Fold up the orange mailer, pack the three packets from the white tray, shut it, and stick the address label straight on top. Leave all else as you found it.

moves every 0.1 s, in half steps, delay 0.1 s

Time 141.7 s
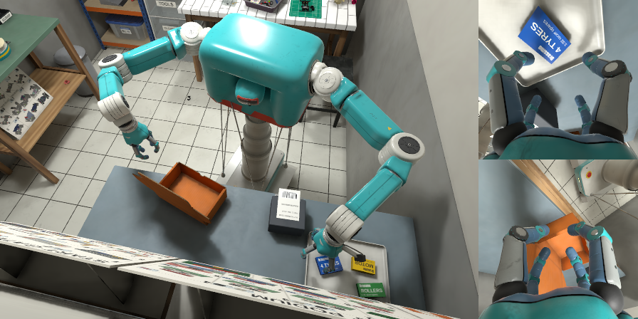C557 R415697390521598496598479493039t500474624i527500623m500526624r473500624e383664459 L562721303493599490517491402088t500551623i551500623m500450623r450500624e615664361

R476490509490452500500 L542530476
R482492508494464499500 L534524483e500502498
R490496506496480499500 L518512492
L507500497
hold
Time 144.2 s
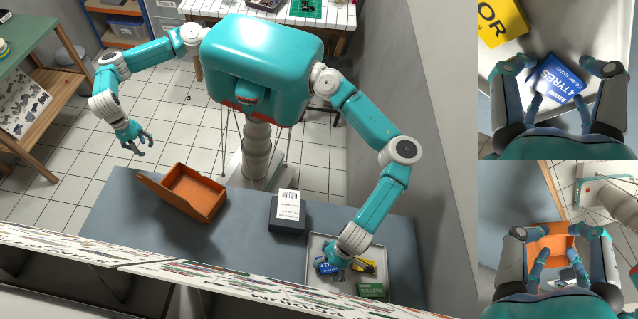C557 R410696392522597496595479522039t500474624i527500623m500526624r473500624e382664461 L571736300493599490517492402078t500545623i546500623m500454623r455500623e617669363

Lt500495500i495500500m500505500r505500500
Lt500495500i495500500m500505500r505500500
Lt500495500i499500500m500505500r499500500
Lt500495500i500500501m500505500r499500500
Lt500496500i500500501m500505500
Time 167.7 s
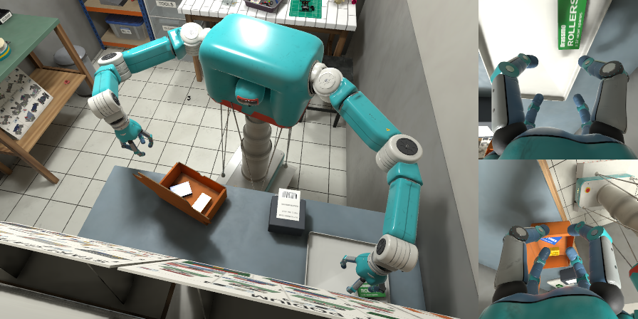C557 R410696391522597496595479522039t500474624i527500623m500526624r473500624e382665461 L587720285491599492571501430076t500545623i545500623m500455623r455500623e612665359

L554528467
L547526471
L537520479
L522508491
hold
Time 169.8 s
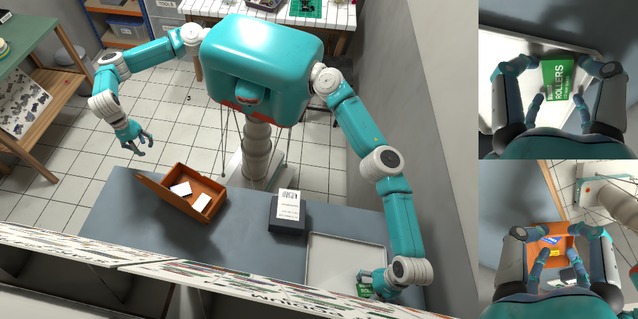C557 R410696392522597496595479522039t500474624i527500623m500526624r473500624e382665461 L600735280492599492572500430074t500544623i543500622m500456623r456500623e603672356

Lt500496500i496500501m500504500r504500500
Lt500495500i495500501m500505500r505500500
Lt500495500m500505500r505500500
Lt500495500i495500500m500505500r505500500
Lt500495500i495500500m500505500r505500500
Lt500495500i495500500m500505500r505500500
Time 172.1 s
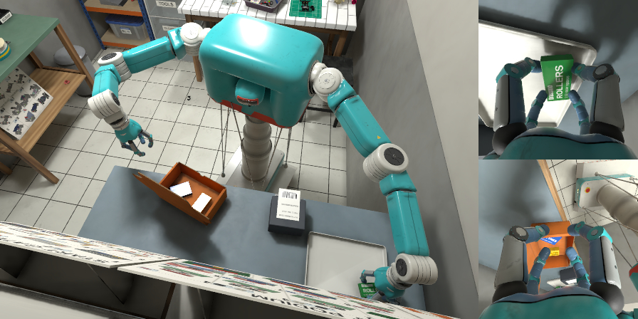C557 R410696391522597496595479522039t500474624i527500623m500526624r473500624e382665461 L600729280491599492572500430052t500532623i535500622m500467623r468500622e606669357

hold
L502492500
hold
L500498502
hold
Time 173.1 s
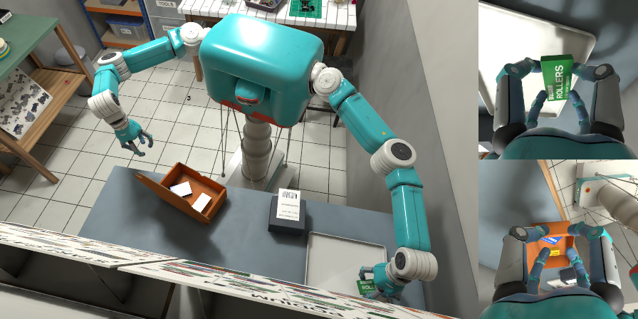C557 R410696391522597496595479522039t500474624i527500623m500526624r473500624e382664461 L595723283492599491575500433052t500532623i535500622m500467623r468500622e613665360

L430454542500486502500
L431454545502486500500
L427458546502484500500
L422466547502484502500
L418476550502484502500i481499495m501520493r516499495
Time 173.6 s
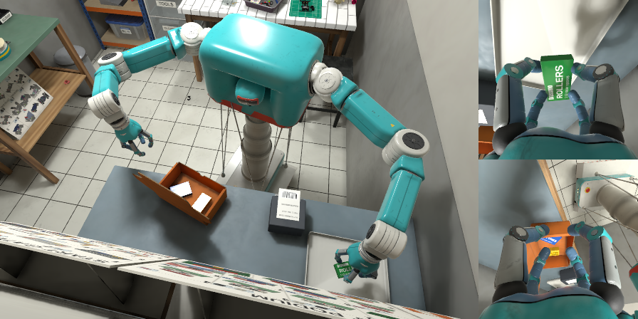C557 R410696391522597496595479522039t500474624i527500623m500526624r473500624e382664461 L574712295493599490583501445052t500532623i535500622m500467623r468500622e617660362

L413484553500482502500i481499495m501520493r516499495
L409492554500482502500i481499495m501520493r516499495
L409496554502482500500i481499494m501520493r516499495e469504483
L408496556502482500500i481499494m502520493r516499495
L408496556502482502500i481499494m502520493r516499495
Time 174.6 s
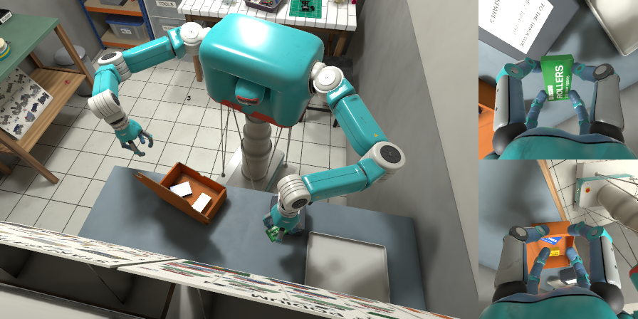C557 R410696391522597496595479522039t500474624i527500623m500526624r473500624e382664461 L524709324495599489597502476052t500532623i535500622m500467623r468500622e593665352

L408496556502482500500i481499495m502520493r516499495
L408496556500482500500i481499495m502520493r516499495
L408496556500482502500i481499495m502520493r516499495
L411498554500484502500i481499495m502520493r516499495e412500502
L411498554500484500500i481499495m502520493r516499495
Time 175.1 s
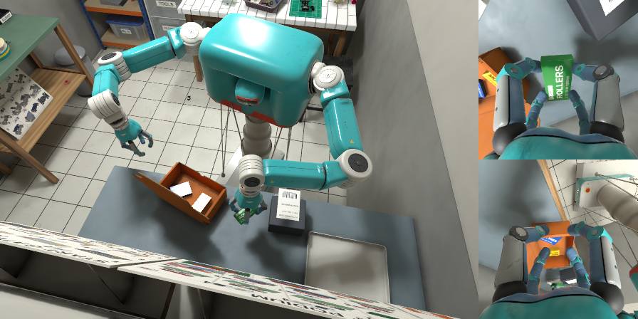C557 R410696391522597496595479522039t500474624i527500623m500526624r473500624e382664461 L498709339495599488600504493052t500532623i535500622m500467623r468500622e569667350

L411500552500484500500i481499495m502520493r516499496
L414502549502486502500i481499495m502520493r516499496
L416502547500488502500i481499495m502520493r516499496
L416504549500488502500i481499495m502520493r516499495
L414504549500488502500i481499495m502520493r516499495
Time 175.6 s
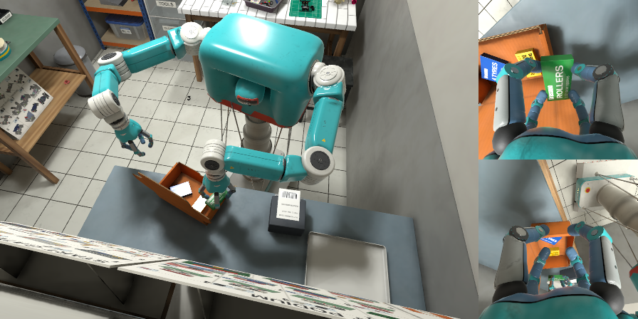C557 R410696391522597496595479522039t500474624i527500623m500526624r473500624e382664461 L473710352497599488600504506052t500532623i535500622m500467623r468500623e544668356

L414504547500488502500i481499495m502520493r516499495
L416504547500488500500i481499495m502520493r516499495
L416504547500488500500i481499495m502520493r516499495
L423510543500490502500i481499495m503520493r516499495
L435520537500492502500i481499495m503520493r516499495
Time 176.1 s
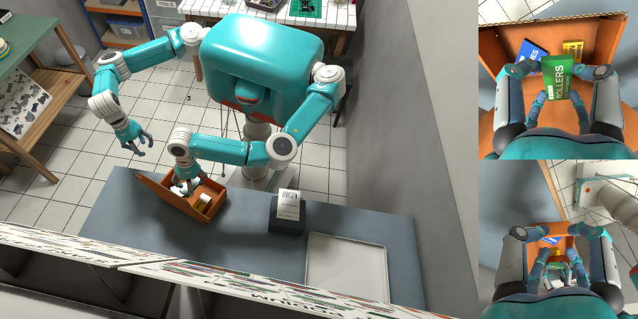C557 R410696391522597496595479522039t500474624i527500623m500526624r473500624e382664461 L450712365498599488598504518052t500532623i535500622m500467623r468500623e521666371

L456536523500494502500i481499495m503520493r516499495
L475548511500496502500i481499495m503520493r516499495
L489554502i481499495m503520493r516499495
L496550499i481499495m503520493r516499495
L500542500i481499495m503520493r516499495
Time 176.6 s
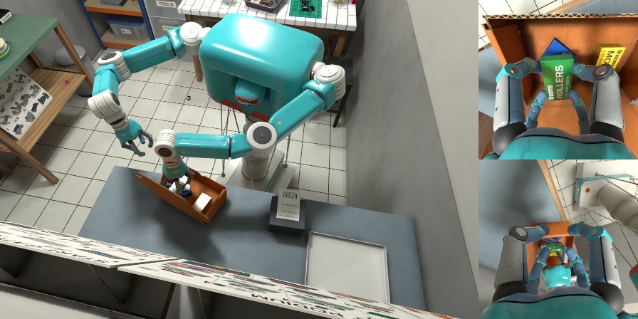C557 R410696391522597496595479522039t500474624i527500623m500526624r473500624e382664461 L440724369498599488597505522052t500532623i535500622m500467623r468500623e514671379

L502532500i481499495m503520493r516499495
L502522502i481499495m503520493r516498495
L502516502i481499495m503520493r516498495
Li481499495m503520493r516498495
Li481498494m503520493r516498495
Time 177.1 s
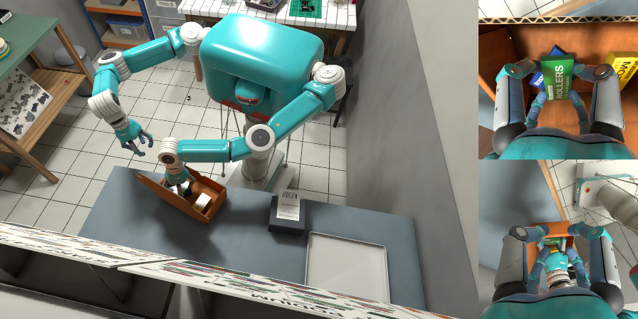C557 R411696392522597496595479522039t500474624i527500623m500526624r473500624e382664461 L441731369497599488597505522052t500532623i535500622m500467623r468500622e514674380

Li481498494m503520493r516498495
Lt500488496i481498495m503520493r516498496
Rt500498500i501500500m500502500 Lt500491497i486499496m502516495r512499497
R499496496 Lt500497499i495500499m501505499r504500499
R498494489 L502502500t500501500i501500500m500499500r499500500
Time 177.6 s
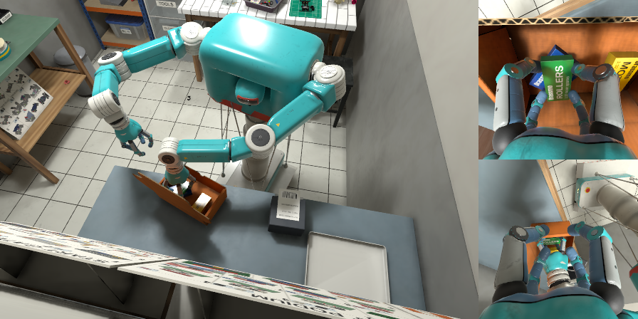C557 R410696391522597496595479522041t500473624i527500623m500527624r473500624e382664461 L441731369498599487597505522052t500532623i536500622m500466623r468500622e514674380

R499492484 L502498500t500502500i502500500m500498500r498500500
R500492482 L502490500t500503500i503500500m500497500r497500500
R498492481 L502472502t500504500i504500500m500496500r496500501e502482490
R498492479 L503452505t500510500i509500500m500491500r490500501
R500492480 L505434503500502500500i509500501m500493500
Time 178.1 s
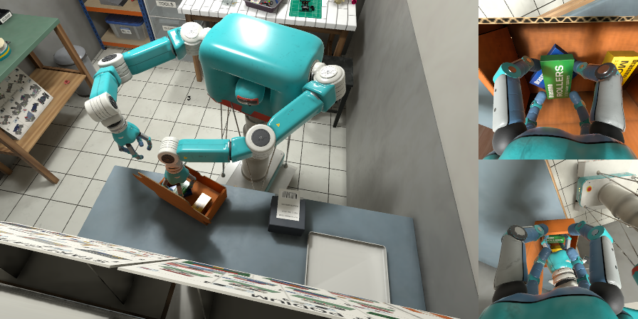C557 R410694386523597496595479522043t500472624i528500623m500528624r473500624e384663456 L441728369497599488597505522061t500537623i540500622m500462623r464500622e515671378

R500492482 L511424498500506500500i504500501
R498492481 L525428489502522500500t500502500i500500501r497500500
R498492481 L538440473503538503500i498500500
R500492480 L552452458505554505500
R500492480 L565460446507566506500
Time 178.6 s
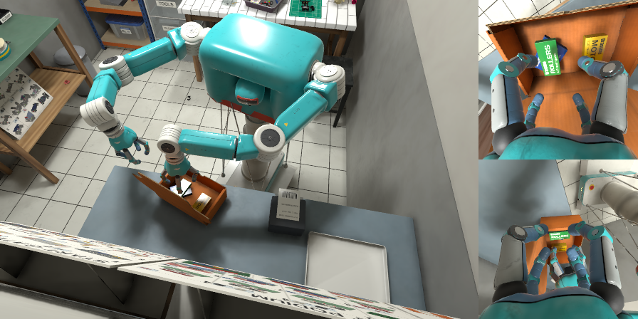C557 R409693380523597497595479522043t500472624i528500623m500528624r473500624e387662450 L447710365493599490600507500074t500544623i545500623m500456623r456500623e525665367

R498490479 L569462443507572508500
R498492479 L570464441507576508500
R498492481 L568464441505576507500e570488462
R498492481 L568464441505574505500e562482470
R498492481 L570464441505574505500
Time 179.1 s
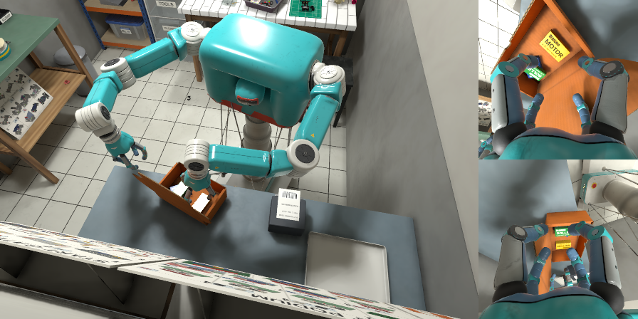C557 R409692374523597497595479522043t500472624i528500623m500528624r473500624e391660445 L466701349485599504576514437074t500544623i544500623m500456623r456500623e546663355

R500492480 L566464442507574508500
R500492480 L553466442507566508500
R498490481 L534468446503554505500
R498490481 L503472449502536502500
R498492481 L478476452502520502500
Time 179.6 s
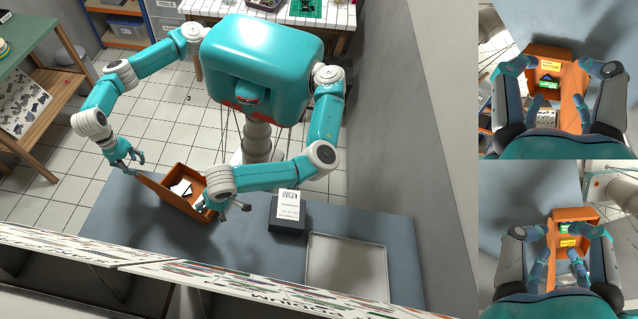C557 R408690368523597497595479522043t500472624i528500623m500528624r473500624e396657440 L479692333486597518528521406075t500544623i544500623m500456623r456500623e549657353

R497494483 L466482460
R499494487 L467484471498502500500
L483490486
hold
L502498498
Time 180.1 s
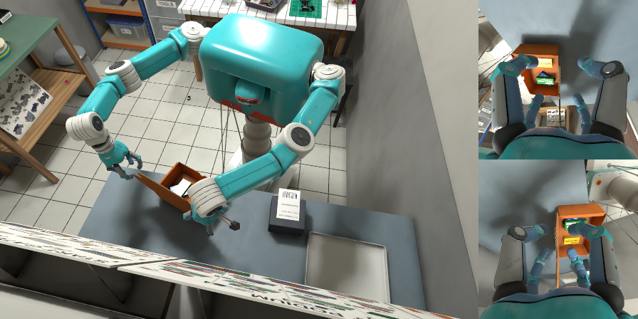C557 R408689365523597496595479522043t500472624i528500623m500528624r473500624e399656437 L473689325487597519522521405075t500544623i544500623m500456623r456500623e534650360

hold
hold
hold
hold
R504500499501498504500t500506500i494500500m500493500r506500500 L499502506498500498500t500492500i492500500m500508500r508500500
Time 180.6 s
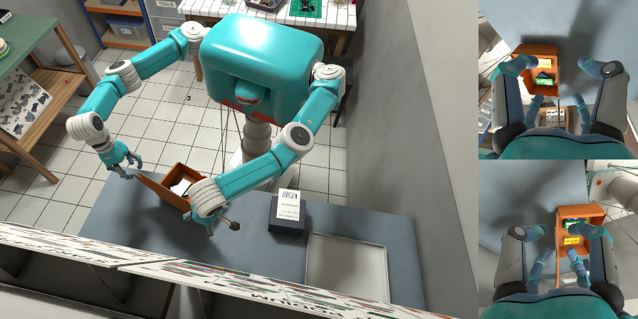C557 R408689365523597496595479522043t500472624i528500623m500528624r473500624e399656437 L473689324487597519522521405075t500544623i544500623m500456623r456500623e534650360

R509502496505496507500 L496506509497502495500t500488500i488500500m500512500r512500500
R511506494505496507500t500506500 L496510511495502493500t500488500i488500500m500512500r512500500
R509510496505496507500t500505498i493500497m500492497r508500497 L496512509495500493500t500488500i488500500m500512500r512500500
R506514499t500502499i498500499m500498499r501500499 L498516510497500495500t500489500i488500500m500512500r512500500
R506516501t500501500i499500500 L501518506t500489500i488500500m500511500r511500500
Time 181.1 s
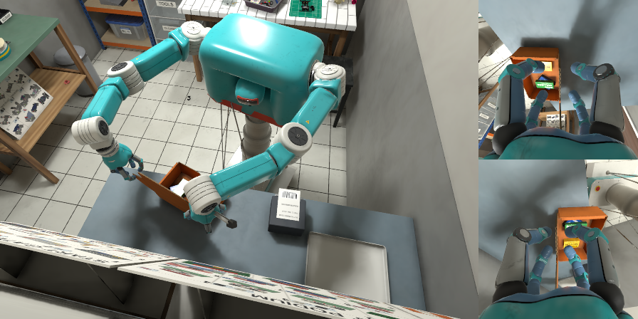C557 R410692364517599501596483524027t500479623i520500622m500520623r481500623e402656434 L471692326492598516522517404046t500529623i531500623m500470623r470500623e533652361

R504518501r498500501 L503518503t500492497i486500495m500514495r513500495
R502518502 L502516502t500498500i497500500m500503500r503500500
R501516504 L501514504t500493498i489500496m500510496r510500496
R502510502 L501512504t500482492i476500487m500524487r524500487
R502504502 Lt500499499i497500499m500503499r503500499
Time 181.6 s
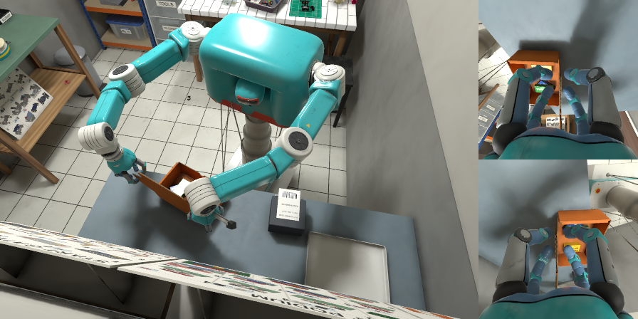C557 R410697364517599501596483524027t500480623i521500623m500520623r479500623e401659435 L472697327493599515522517404022t500518621i517500621m500483621r483500621e535655360

Lt500506503i508500504m500492504r492500504
Lt500512506i515500507m500486507r487500507
Lt500506504i510500505
Rt500504500i496500500m500497500r504500500 L502498500t500498501i499500502m500501502r501500502
Rt500505500i495500500m500496500r505500500 Lt500494500i495500500m500505500r506500500
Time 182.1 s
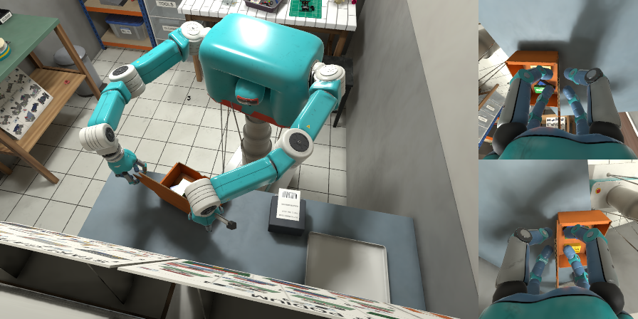C557 R410698364517599501596483524027t500480623i521500623m500520623r479500623e401659435 L472698327492599515522517404029t500522624i521500624m500479624r479500624e535656360

Rt500505500r505500500 Lt500493499i493500499m500507499r507500499
Rt500505500i495500500m500496500r505500500 Lt500494499i493500499m500507499r507500499
Rt500505500i495500500m500496500r505500500 Lt500494500i494500500m500506500r506500500
Rt500505500i495500500m500496500r505500500 Lt500495500i495500500m500505500r505500500
Rt500506500i495500500m500496500r506500500 Lt500495500i494500500m500505500r506500500
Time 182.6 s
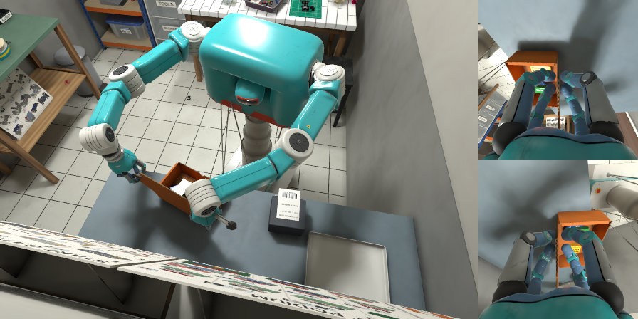C557 R410698364517599501596483524014t500487623i514500623m500515623r486500623e401659435 L472698327492599515522517404011t500512623i513500624m500487623r487500624e535656360

Rt500506500i495500500m500495500r506500500 Lt500495500i494500500m500506500r506500500
Rt500506500i495500500m500495500r506500500 Lt500499500m500506500r506500500
Rt500500499i499500499m500495500r506500499 Lt500493496i489500494m500511494r511500494
Rt500508495i490500494m500491495r510500494 Lt500480485i471500477m500528477r528500477
Rt500521485i472500479m500474480r528500478 Lt500470474i461500458m500538458r539500457
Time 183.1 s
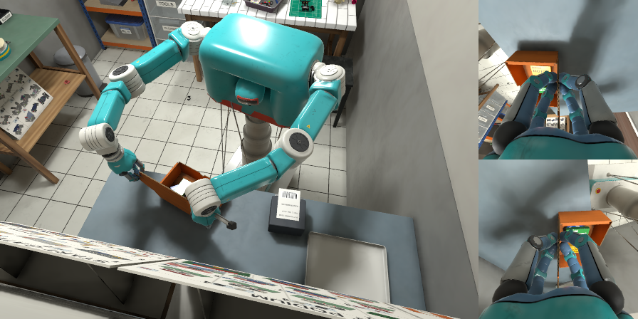C557 R410697364517599501596483524005t500491624i510500624m500510624r492500624e401659435 L472698327492598516522517404002t500508623i508500623m500492623r492500624e535656360

Rt500531475i461500462m500463463r539500460 Lt500470472i460500454m500539455r540500454
Rt500532471i459500456m500461457r540500454 Lt500471473i461500455r539500455
Ri460500457m500462459 Lt500472474
hold
Lt500472475
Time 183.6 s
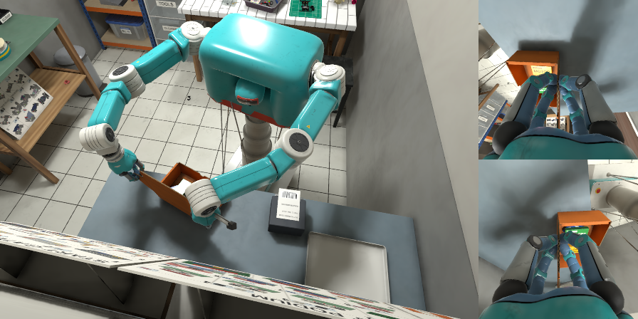C557 R410698364517599501596483524000t500494622i508500622m500508622r493500623e401659435 L472698327492598516522517404000t500506621i507500623m500493622r493500623e535656360

hold
L502496502498500500500
R503496505497502503500 L503496505496500501500
R506496510492504507500 L506496510491498502500
R511496517483502511500e464508535 L511496517484498509500
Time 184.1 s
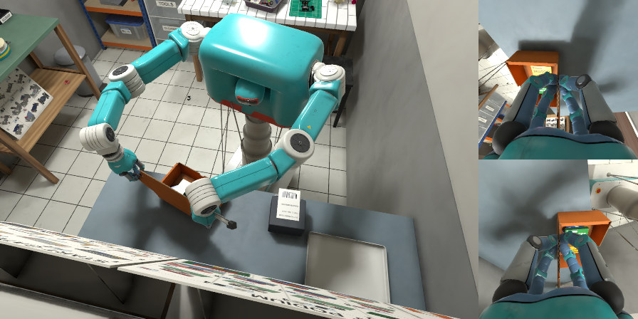C557 R411698364515599499596485523000t500494622i508500622m500508622r493500623e399660437 L472698327492599514522515404000t500506621i507500623m500493622r493500623e538657358

R515498524477500513500e452506551 L516496522477498513500
R518498529474500517500e454512553 L519498527474500517500e582514471
R519502535469500520500 L521502533467500520500e583516475
R522506540464500523500 L525506536462500523500
R524510542460500524500 L527510538460500524500
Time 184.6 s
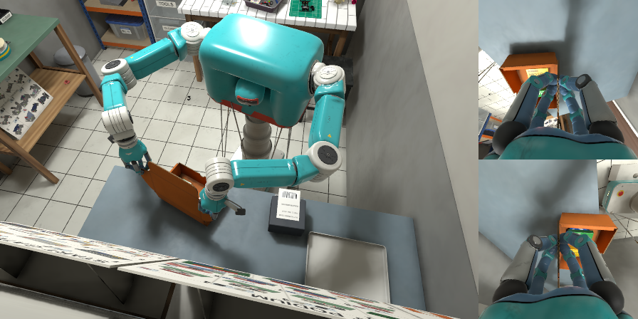C557 R415698371500597474597506524000t500494622i508500622m500508622r493500623e387663452 L476699334476597489522494403000t500506621i507500623m500493622r493500623e561663351

R522514540458498524500 L525514536460500526500
R521520537457496519500 L525520534463504531500
R521524535453494517500 L524524530464506533500
R520526533453492517500 L523526527464508533500
R516528532453490517500 L521528525464508533500
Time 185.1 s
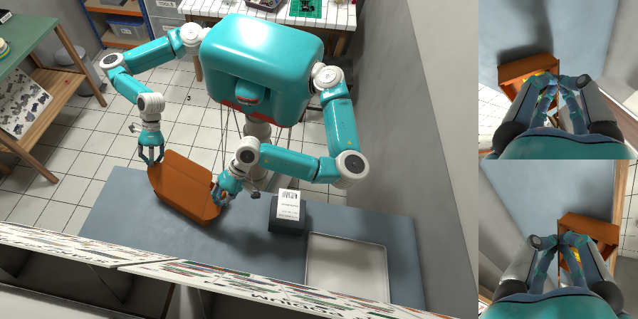C557 R421704381484573434592535517000t500494622i508500622m500508622r493500623e379672468 L482704344447574457525465410000t500506621i507500622m500493622r493500623e581673351

R515532528455488517500 L518532522464510533500
R513534525455488517500t500530473i461500458m500462458 L516536520462512533500
R512538521455486519500 L515538517462512533500
R510538519455486519500 L513540515463512531500
R509542516455486519500 L512544511461514530500
